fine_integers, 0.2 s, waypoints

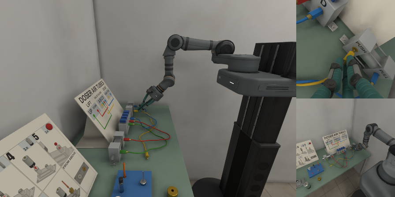R 622 -165 52, 68 3 -73, 73 3 68, 9. Base. Camera 540 780 477, 2 -94 -34, -100 -2 1
62236,-16515,5202,17538,18205,7214,929,0,0,0

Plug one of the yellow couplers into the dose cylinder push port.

62596,-16539,5214,17541,18180,7215,0,12,0,0
